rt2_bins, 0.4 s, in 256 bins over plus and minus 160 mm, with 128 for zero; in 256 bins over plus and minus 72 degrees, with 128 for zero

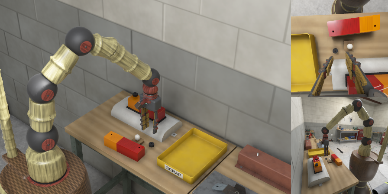R 539 -98 99, -1 0 -100, -11 99 0, 45. Camera -635 -1318 1460, 56 60 -57, 73 -69 0

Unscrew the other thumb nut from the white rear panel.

0 156 186 175 128 128 71 168
